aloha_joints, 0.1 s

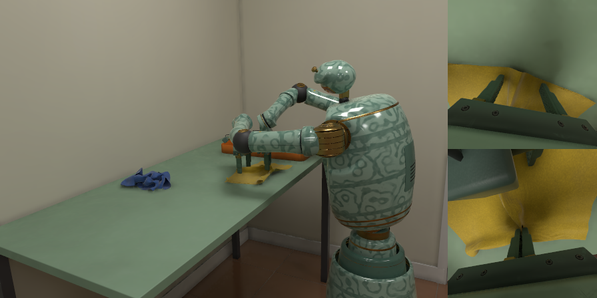R joints 125 7 -110 101 132 -84 111, 450 19 35, 1 -1 -100, 0 -100 1, 2. L joints 100 10 -84 75 122 -115 -76, 570 21 14, -1 0 -100, 1 -100 0, 74. Torso joints 204. Base. Camera -299 1547 548, 52 -82 -24, -85 -53 -5
[1.741, 0.177, -1.467, 1.315, 2.137, -2.008, -1.334, 0.67, 2.185, 0.118, -1.914, 1.756, 2.301, -1.469, 1.945, 0.02, 0.204, 0.000, 0.000, 0.000]

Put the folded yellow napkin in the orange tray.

[1.737, 0.176, -1.467, 1.311, 2.131, -2.005, -1.338, 0.58, 2.185, 0.118, -1.914, 1.755, 2.301, -1.469, 1.944, 0.01, 0.203, 0.000, 0.000, 0.000]
